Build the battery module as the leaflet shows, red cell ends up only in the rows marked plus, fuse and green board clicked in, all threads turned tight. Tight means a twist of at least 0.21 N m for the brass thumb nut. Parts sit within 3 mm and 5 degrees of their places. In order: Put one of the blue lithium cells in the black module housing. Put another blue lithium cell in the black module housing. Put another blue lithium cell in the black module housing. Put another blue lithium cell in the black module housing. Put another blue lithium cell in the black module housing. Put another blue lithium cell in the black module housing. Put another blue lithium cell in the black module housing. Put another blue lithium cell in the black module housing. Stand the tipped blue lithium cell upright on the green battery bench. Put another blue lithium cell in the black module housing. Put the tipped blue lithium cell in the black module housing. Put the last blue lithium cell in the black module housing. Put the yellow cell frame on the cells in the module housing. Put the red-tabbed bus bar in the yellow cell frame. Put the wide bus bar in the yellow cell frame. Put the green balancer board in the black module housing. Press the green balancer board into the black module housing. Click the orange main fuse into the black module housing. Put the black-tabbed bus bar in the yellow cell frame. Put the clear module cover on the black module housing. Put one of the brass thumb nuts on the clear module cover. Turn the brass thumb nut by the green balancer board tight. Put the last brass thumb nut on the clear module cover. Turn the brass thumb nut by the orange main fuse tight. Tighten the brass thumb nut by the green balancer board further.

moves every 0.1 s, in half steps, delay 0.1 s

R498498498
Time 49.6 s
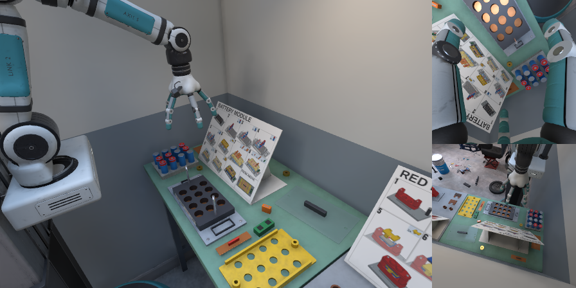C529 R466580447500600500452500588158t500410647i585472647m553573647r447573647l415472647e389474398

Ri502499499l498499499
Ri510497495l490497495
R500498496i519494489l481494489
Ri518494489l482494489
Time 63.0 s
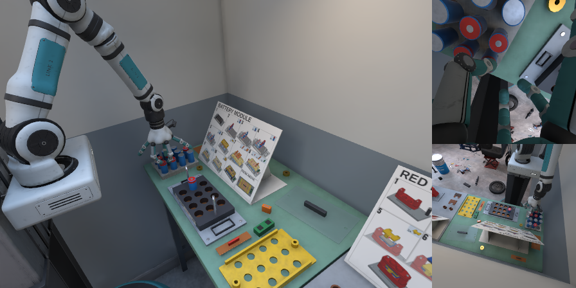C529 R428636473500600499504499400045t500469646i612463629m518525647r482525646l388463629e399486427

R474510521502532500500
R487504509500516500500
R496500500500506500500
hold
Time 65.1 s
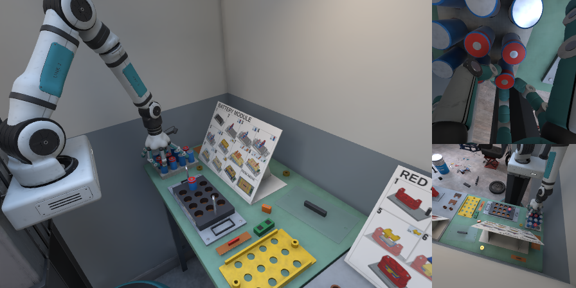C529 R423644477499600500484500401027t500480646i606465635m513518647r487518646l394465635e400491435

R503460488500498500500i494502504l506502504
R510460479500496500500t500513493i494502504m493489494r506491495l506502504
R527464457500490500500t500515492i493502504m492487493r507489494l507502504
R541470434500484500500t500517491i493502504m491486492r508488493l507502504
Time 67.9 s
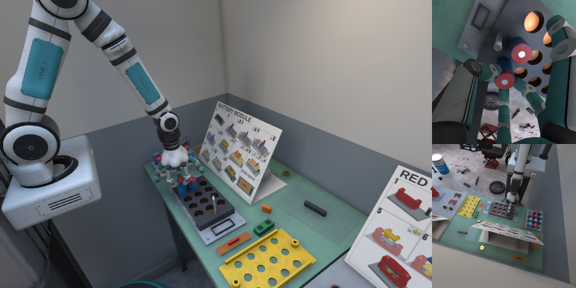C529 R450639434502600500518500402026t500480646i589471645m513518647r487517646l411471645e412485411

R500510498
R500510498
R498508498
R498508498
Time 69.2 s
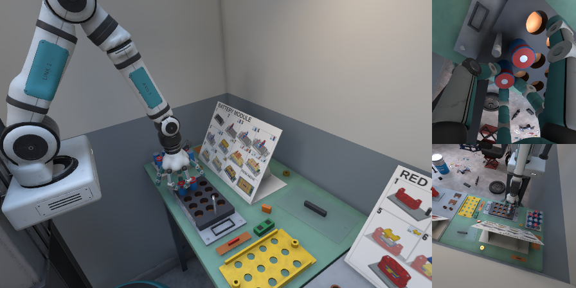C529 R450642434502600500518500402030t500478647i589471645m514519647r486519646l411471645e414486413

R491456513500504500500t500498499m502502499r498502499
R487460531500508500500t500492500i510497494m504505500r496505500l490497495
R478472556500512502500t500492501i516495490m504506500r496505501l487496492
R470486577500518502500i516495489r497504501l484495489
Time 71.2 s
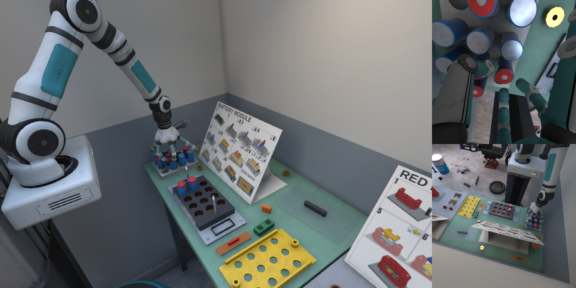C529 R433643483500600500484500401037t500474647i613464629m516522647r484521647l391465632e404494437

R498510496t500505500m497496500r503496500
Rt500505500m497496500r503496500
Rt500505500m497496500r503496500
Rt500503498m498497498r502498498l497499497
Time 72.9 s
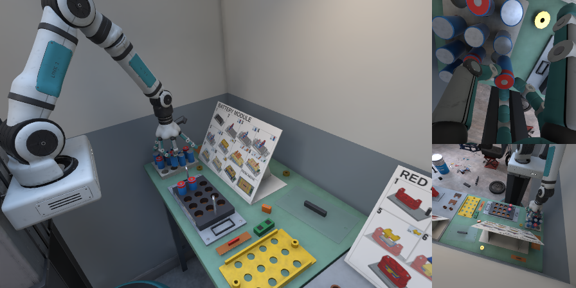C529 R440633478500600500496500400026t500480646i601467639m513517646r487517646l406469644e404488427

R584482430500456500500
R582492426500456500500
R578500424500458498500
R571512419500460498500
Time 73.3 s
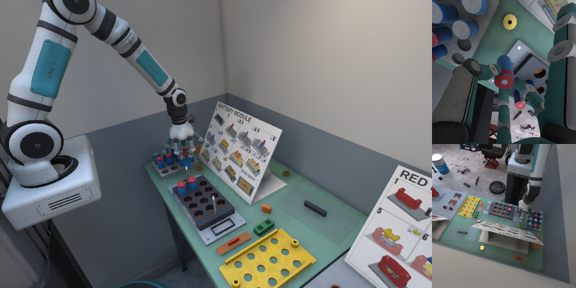C529 R457630463499600501527501404026t500480646i601467639m513517646r487517646l406469644e411487420

R561520418498464498500
R543520432498474498500
R527514451500482498500
R513506473
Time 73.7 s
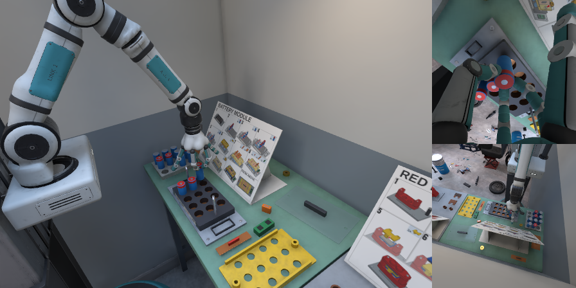C529 R468634449500600501547501412026t500480646i601467639m513517646r487517646l406469644e417489416

hold
hold
hold
hold
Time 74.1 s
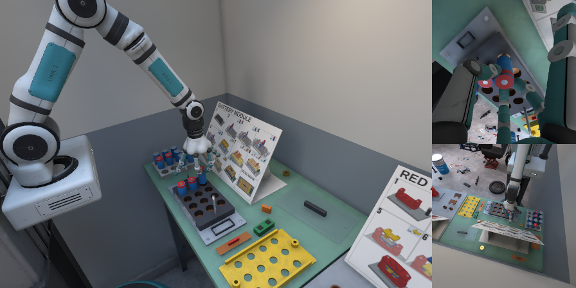C529 R470635446500600501551501414026t500480646i601467639m513517646r487517646l406469644e419490415

R500498498500498500500
Ri499500501m489488492r509487492
R500502496500500500500
R498504496
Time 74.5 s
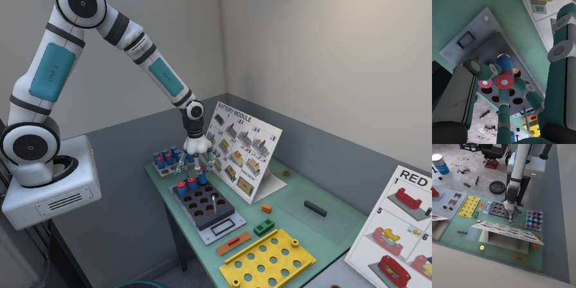C529 R470635446500600500551500414026t500480646i600467640m513518646r487517646l406469644e419490415

R498508498
R498508498
R500510498
R500510498
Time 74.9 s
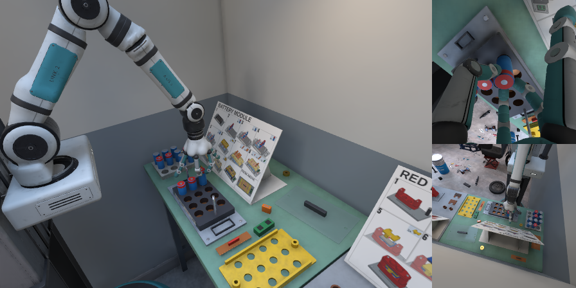C529 R470637446500600500551500414026t500480646i598468641m512518646r487517646l406469644e420491415

R498510498
R498508498
R498508498
R500508498
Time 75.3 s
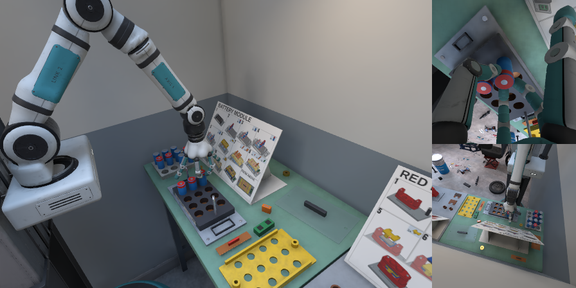C529 R470639446500600500551500414026t500480646i598468641m512518646r487517646l406469644e421492416

R500508498
R500508496
R498508496
R498508498
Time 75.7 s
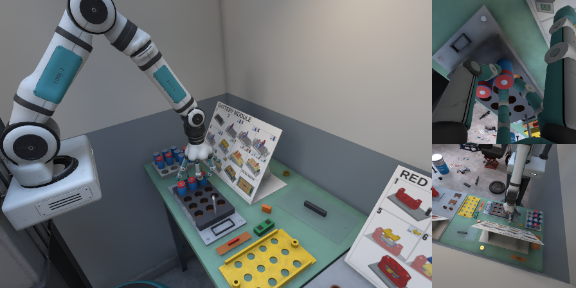C529 R470642446500600500551500414026t500480646i598468641m512518646r487517646l406469644e423493417

R498506498
hold
Rm491487492r511488492
hold
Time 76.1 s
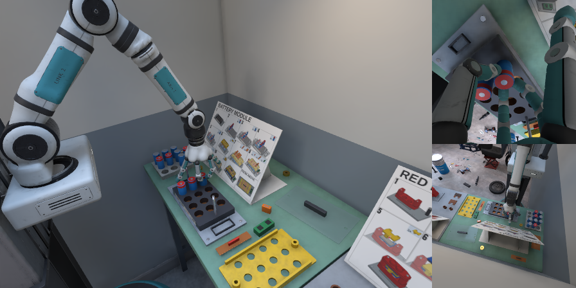C529 R470643446500600500551500414026t500480646i598468641m512518646r487517646l406469644e423494417

Rt500513493i501500499m493490494r508491494l496499497
R500498498t500504498m497497498r503497498l498500499
R500496498t500499500i501500500m500501500r499500500l499500500
hold
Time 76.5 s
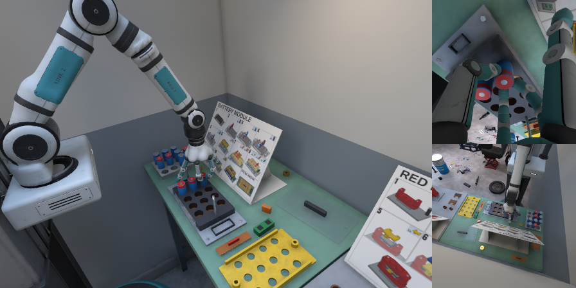C529 R470643446500600500551500414028t500479646i596469643m513518646r487518646l406470644e423494417

R498492496m500501500r499500500
R498478496t500500499m500501500r500501500
R498462500500498500500t500497500i504499497m502502500r499503500l496498497
R493456513500492500500t500492500i507498495m504505500r497506500l491497494
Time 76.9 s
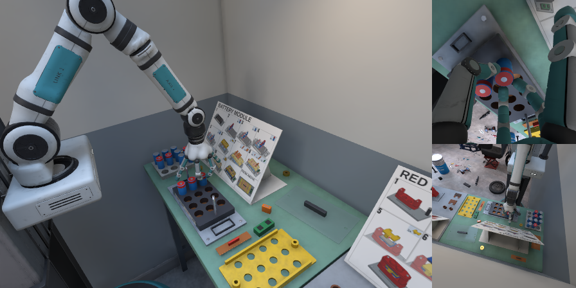C529 R470639446500600500552500414031t500477646i599468641m513520647r485519647l405469643e421492416

R487460531500486500500i510497492m505505500l487496491
R478474558500476500500i510497492l488496490
R470488579500468500500i508497493l492497493
R464500591500462500500r499501500l493498494
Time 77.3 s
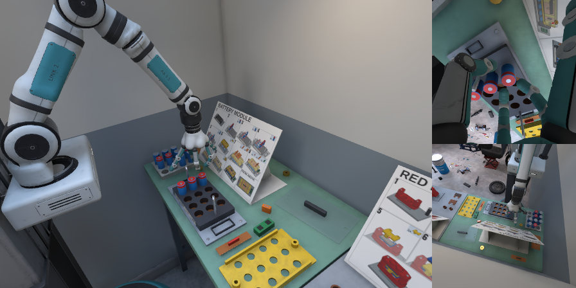C529 R466633458500600500565500424044t500470646i610464632m518524647r482524647l394465635e416490420

R464506595500460500500i503499497
R464510595500460502500l496499497
R464512595500462502500l497499497
R464512591502464500500
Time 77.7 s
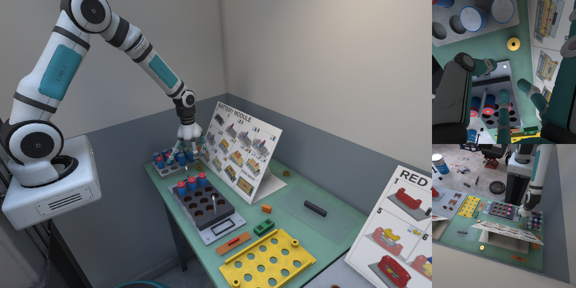C529 R458635479500600499585500447045t500469646i612463629m518525647r482525647l389464631e414495431

R465512585502464500500
R473510566502470500500
R481506546502480500500
R490500523502490500500
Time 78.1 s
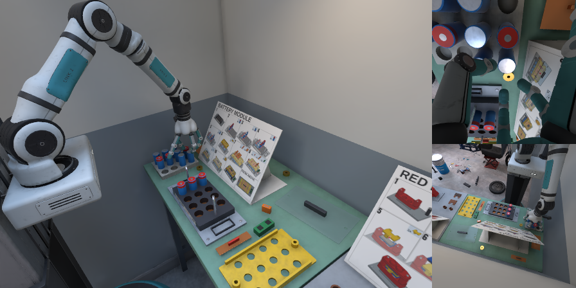C529 R453638493500600499594500465045t500469646i613463629m518525647r482525647l387463629e412499438

hold
hold
hold
R502514496t500503500m498497500r502497500
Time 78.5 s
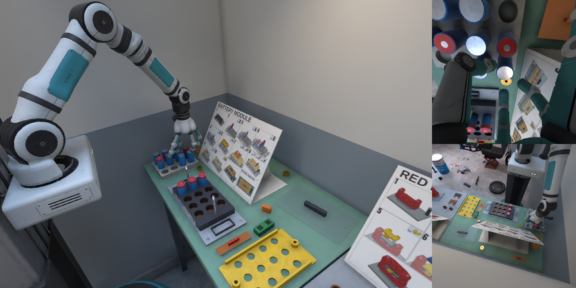C529 R452638495500600500595500467045t500469646i613463629m518525647r482525647l387463629e411500440

R504528496502502500500t500504500m497496500r503496500
R502530498t500504500m497496500r503496500
R500522498t500504500m497496500r503496500
Rt500504500m497496500r503496500
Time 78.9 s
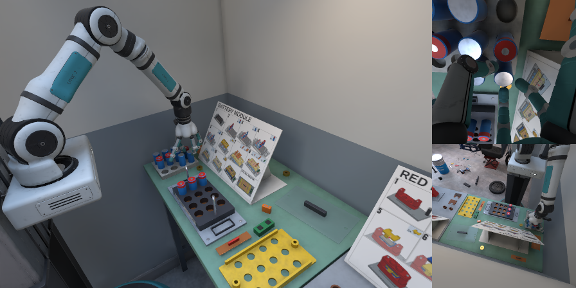C529 R453644495500600500594500467035t500474646i613463629m515521647r485521647l387463629e413503442

R500502496t500504500m497496500r503496500
Rt500504501m497496500r504496500
Rt500502500m496495499r501499499
Rt500504498m497497498r503497498l501500501
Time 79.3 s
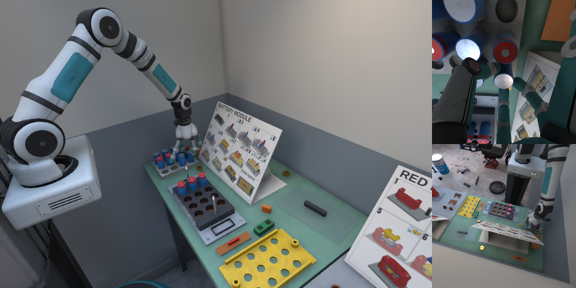C529 R453644495500600500594500467029t500477647i613463629m513518647r487518647l387463629e414504442

Rt500511494i496501504m494492495r506492495l505501504
Rt500516491i494502505m492489492r509488492l506502505
Rt500512493i494502505m493491494r507490494l506502505
R498494498i494502505l506502505
R498490498i494502505m493491494l506502505
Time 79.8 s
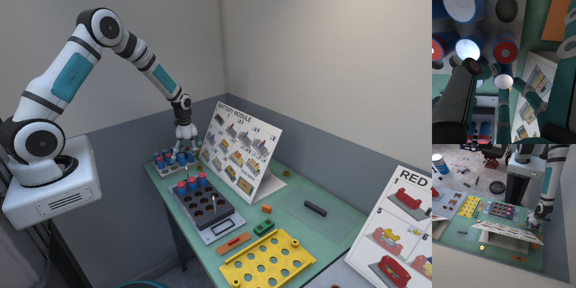C529 R453645495500600500594500467026t500478646i607465634m512517646r488517646l393465634e414504442

R500478498t500512494i494502505m493490494l506502504
R500464496t500513493i494502504l506502504
R503454488500498500500i494502504r507490494l506502504
R505452472500496500500t500514492m492489493r508489493l507502504
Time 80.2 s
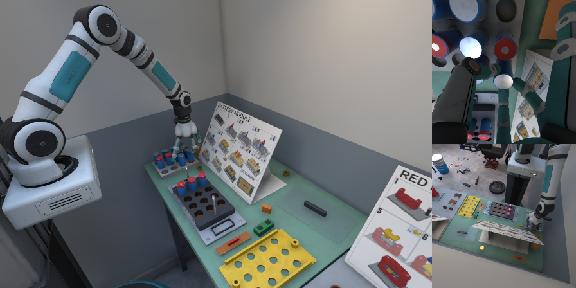C529 R453641495500600501594500467026t500478646i601467639m512517646r487517646l400467639e412501440

R512452447500492500500t500516491i495502503m492488492r509488492l507502504
R518452423500488500500t500517491m491487492
R524458408498486500500l504502502
R524466400498484500500i497501501
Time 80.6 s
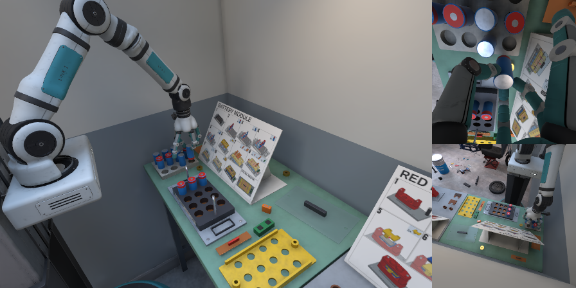C529 R456631485500600501596500472026t500478646i595469643m512517646r488517646l407470643e410493431

R525472398498484500500
R523474396498484498500i497501501l502500501
R521476396498482498500i497501501
R517478393498482500500
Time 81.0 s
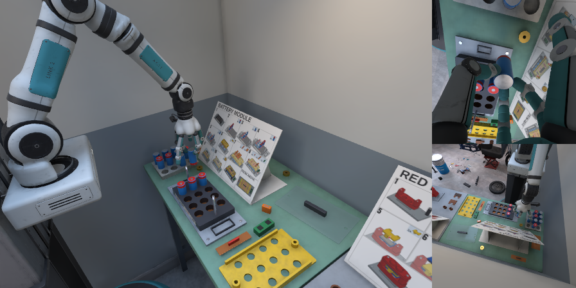C529 R461624461501600500599499486026t500479646i591471644m512517646r488517646l410471645e408484416

R509482392498482500500
R499488393498480500500
R490500404500480500500
R484516420500480502500
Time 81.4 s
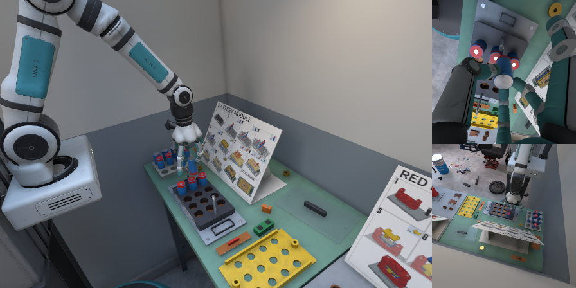C529 R463621441501600500600499498026t500479646i589471645m512517646r488517646l411471645e406480407

R478538437498482502500
R475554451498482500500
R477554465500484500500
R482542478500488500500
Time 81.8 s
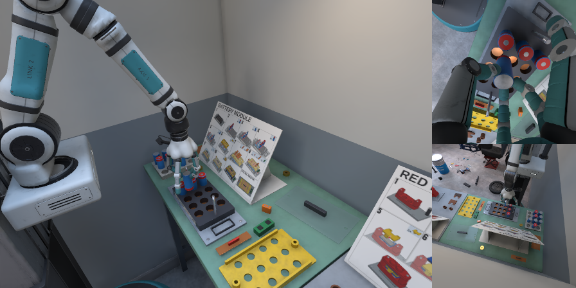C529 R458631426500600500599500514026t500479646i589471645m512517646r488517646l411471645e410482404

R491522489500494500500
R496506496
hold
hold
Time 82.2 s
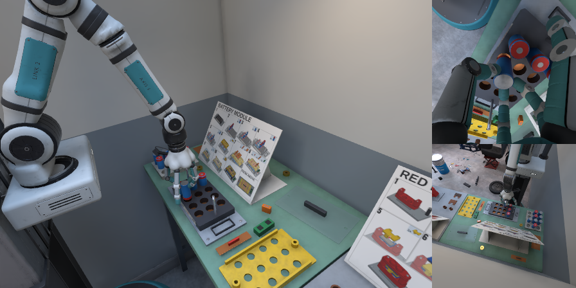C529 R456635424500600500598500518026t500479646i589471645m512517646r488517646l411471645e412483404

hold
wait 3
R498498500
hold
hold
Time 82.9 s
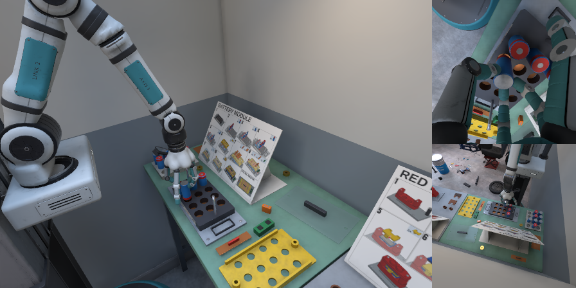C529 R456635424500600500598500518026t500479646i589471645m512517646r488517646l411471645e412483405

hold
R500498496
R500502496
R500504496
R500506498
R500508498
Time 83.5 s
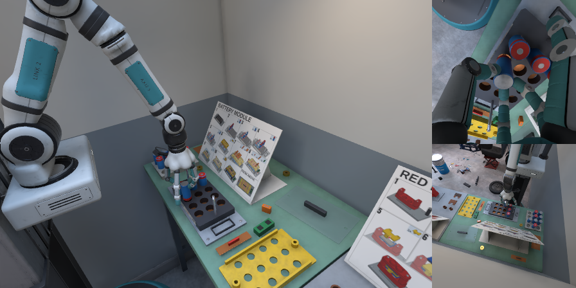C529 R456636424500600500598500518026t500479646i589471645m512517646r488517646l411471645e413483405

R498510498
R498510498
R498508498
R498508498
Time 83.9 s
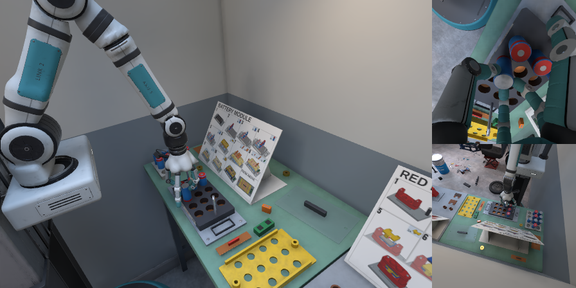C529 R456638424500600500598500518026t500479646i589471645m512517646r488517646l411471645e415485406

R498508498
R498510498
R500510498m492486492r508488493
R500510498
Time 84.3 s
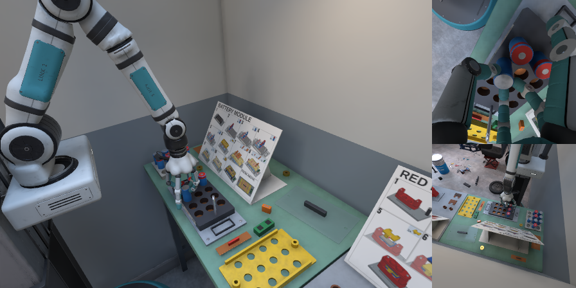C529 R456641424500600500598500518026t500479646i589471645m512516646r488517646l411471645e417486407

R498508498
R498508498
hold
hold
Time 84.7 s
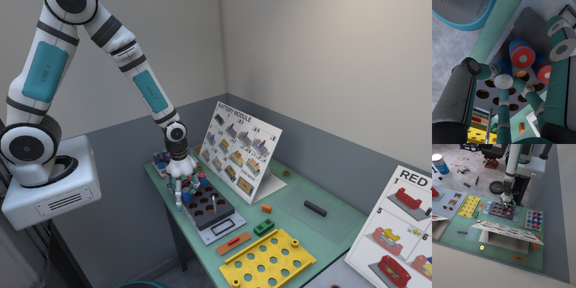C529 R456643424500600500598500518026t500479646i589471645m512516646r488517646l411471645e419487407

R498498498t500512494m494490495r505491496
R498496498t500504499m498497499r502497499
R500496498t500499500m500501500r500501500
R500492498
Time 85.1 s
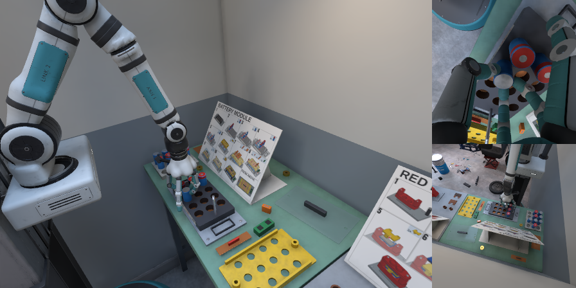C529 R456643424500600500598500518028t500477647i589471645m513517647r487517647l411471645e418487407

R498478498t500500499m500500499r500501499
R496460500t500500499m501500499r499500499
R492444515502492500500t500497499m502502499r498502499
R488440535502484500500t500493500i510497495m505507500r495506500l490497495
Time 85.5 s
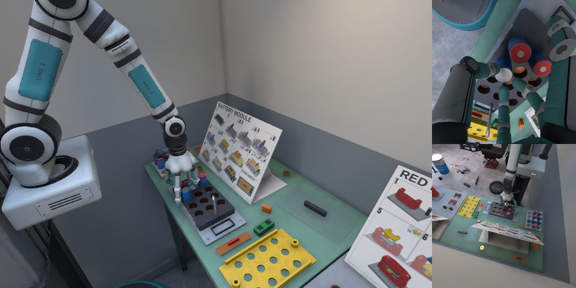C529 R456635426500600501598500520030t500476646i589471645m514518646r486518646l411471645e412483405

R479446562500474500500t500494501i516495491r496506501l485495491
R473456584500464500500t500496501i513495492m503505501r497505501l486496491
R470474593500460500500i512496491l489497492
R468492597500458500500i510497492l490497492
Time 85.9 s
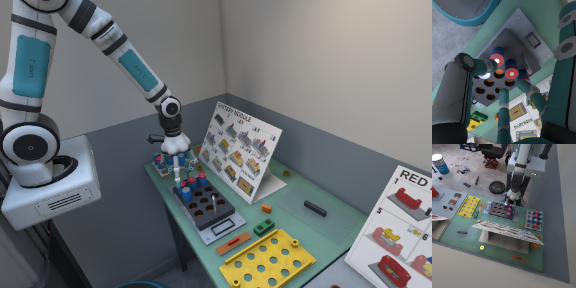C529 R451626442500600500590500543044t500470646i604466636m518524647r482524646l396466636e403480409

R468504599502458500500l492497493
R468510599502458500500
R468514597502458500500i502499498
R468518597502458500500
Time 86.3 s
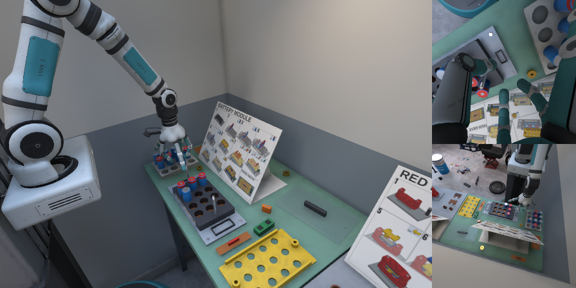C529 R445628462501600500575500566045t500469646i612464630m518524647r482525646l388463630e403482417

R468518597502458500500l499500499
R468518597502458500500
R468518597502458500500
R468520595500458502500
